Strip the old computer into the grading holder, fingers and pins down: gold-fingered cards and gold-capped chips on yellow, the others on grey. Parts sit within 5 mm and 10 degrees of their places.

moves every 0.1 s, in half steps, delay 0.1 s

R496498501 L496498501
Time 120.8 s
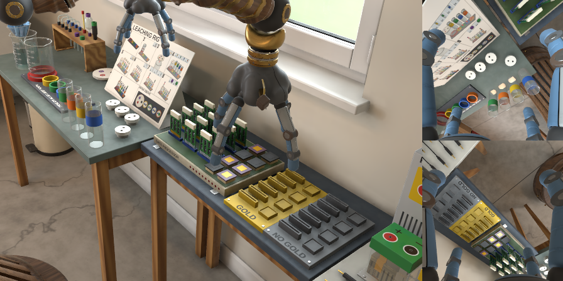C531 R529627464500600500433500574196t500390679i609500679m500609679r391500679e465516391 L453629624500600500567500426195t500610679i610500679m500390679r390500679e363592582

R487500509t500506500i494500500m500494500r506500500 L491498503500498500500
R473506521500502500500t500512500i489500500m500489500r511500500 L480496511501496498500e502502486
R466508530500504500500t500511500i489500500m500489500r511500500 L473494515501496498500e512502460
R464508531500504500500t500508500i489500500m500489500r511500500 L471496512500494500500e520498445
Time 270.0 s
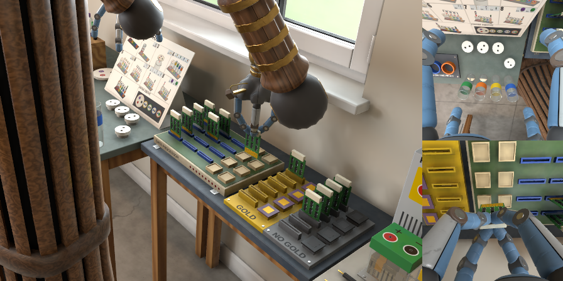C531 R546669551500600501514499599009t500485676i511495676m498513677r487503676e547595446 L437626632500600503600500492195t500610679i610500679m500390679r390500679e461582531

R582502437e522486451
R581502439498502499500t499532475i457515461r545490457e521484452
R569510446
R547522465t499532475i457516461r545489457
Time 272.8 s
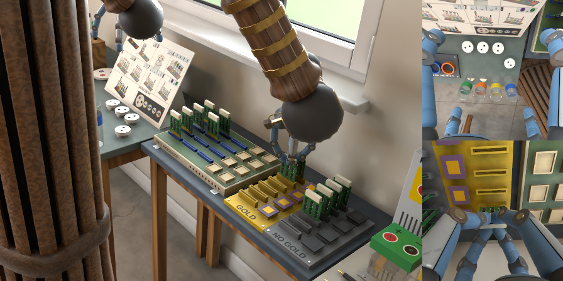C531 R567681535500600501516499599009t500485676i512496676m498513677r487503676e549593433 L437626632500600503600500492195t500610679i610500679m500390679r390500679e461582531

Rt497533474
Rt497527480i460515464m504459465r540485464
Rt499511494i483506490m503482489r517496490
Rt500499500i500500501m501500500r500500501
R497500501t500499500i501500500m500501500r499500500
Rt500499499i502501499m500501499r499499499
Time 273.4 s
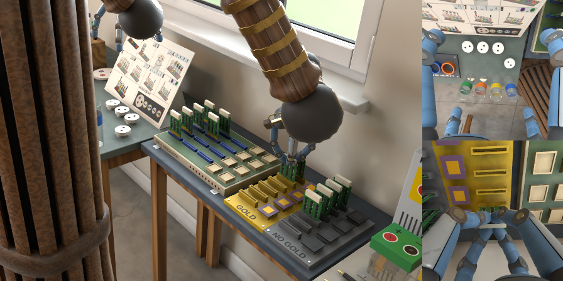C531 R567681535500600501516499599014t500482677i513494677m497515678r485503678e549593433 L437626632500600503600500492195t500610679i610500679m500390679r390500679e461582531

Rt500499499i502501499m501501499r499499499
Rt500497499i504502500m501503499r497499499
hold
Rt500497500i503502500m501503500r497499500
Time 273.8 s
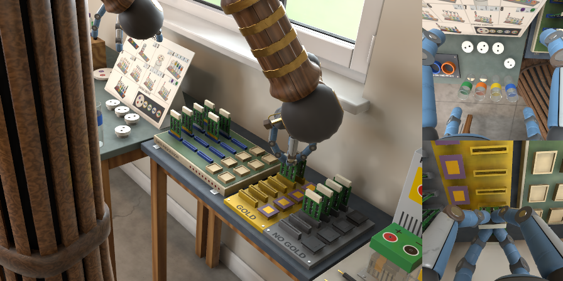C531 R567681535500600501516499599019t500479676i516495676m497517677r482503676e549594433 L437626632500600503600500492195t500610679i610500679m500390679r390500679e461582531

Rt500500501m500501500r499499500
R497494498t500499501i505501501m501505501r496499501
R496476500t500498502i506502502m501506502r495499502
R491458507t500497502i506503502m502506502r495498502
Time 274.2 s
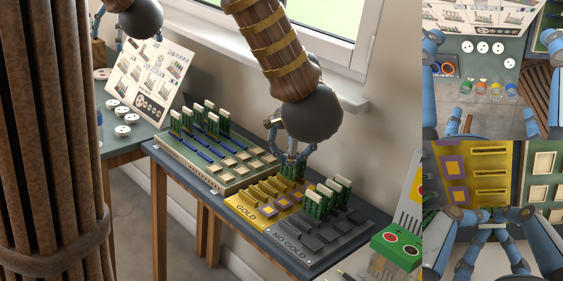C531 R567679535500600501516499599025t500478677i521497677m498522678r478502677e549593433 L437626632500600503600500492195t500610679i610500679m500390679r390500679e461582531

R473458526t500497501i504503501r496498501
R451466548i503502501
R433478562e499504560
R426488570500498500500m500501500e498504571
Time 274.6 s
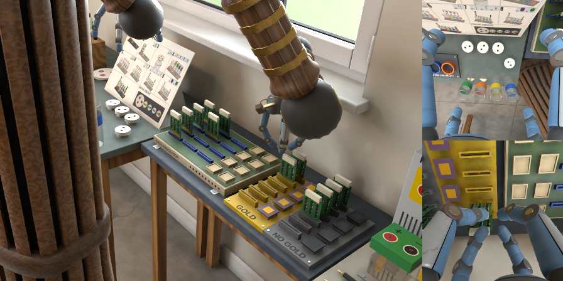C531 R560672543500600501516499599030t500475678i525500678m500525679r475500678e549594437 L437625631500600504600500492195t500610679i610500679m500390679r390500679e461582531

R424492573t500499501e493504575
R422492572500498500500r500500501e489502577
R423492571500496500500e488498579
R423492571e488494579
